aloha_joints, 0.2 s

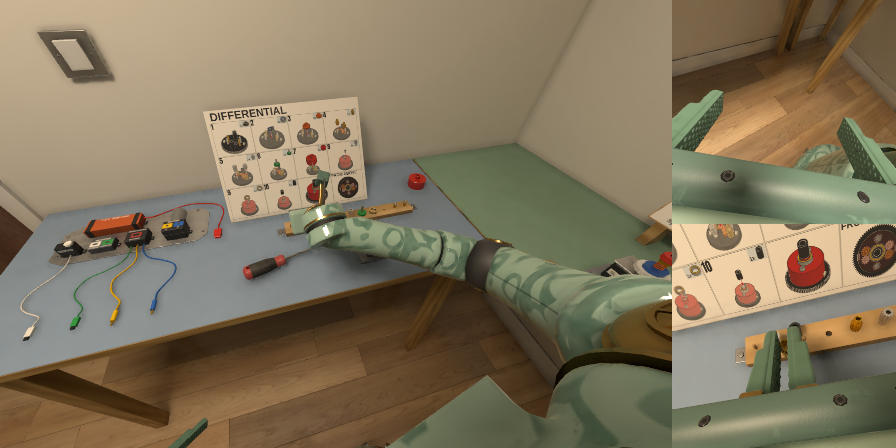R joints 50 33 -56 108 29 -96 -82, 609 -191 894, 82 -15 -56, -19 -98 -2, 9. L joints -16 44 -32 113 82 -19 126, 290 134 698, 45 -73 -52, -82 -57 9, 110. Torso joints 287. Base. Camera 159 -36 1324, 63 -32 -71, -45 -89 0
[-0.280, 0.773, -0.551, 1.968, 1.434, -0.331, 2.193, 1.00, 0.868, 0.570, -0.980, 1.884, 0.502, -1.675, -1.434, 0.08, 0.287, 0.000, 0.000, 0.000]

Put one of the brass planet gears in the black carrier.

[-0.280, 0.773, -0.550, 1.969, 1.432, -0.331, 2.194, 1.00, 0.785, 0.719, -0.939, 2.059, 0.535, -1.699, -1.403, 0.07, 0.287, 0.000, 0.000, 0.000]
